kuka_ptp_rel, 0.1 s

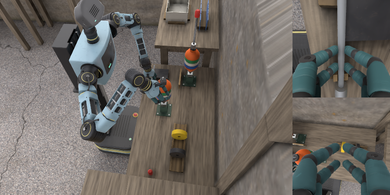R joints 73 72 -40 125 -94 92 -48, 465 -255 1169, 54 17 -83, 16 -98 -9, 4, tips 19 -10 131, 19 10 131, -19 10 131, -19 -10 131. L joints 26 56 -87 104 -154 51 72, 294 246 630, 15 0 -99, 99 0 15, 6, tips 19 11 130, 19 -11 131, -19 -11 131, -19 11 131. Torso joints 715. Base. Camera 556 -884 2125, -16 53 -83, 98 16 -8

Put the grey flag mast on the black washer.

L: PTP_REL {A1 0.23, A2 0.38, A3 -0.11, A4 0.65, A5 0.10, A6 0.26, A7 0.09}
L: GRIP(0.0)
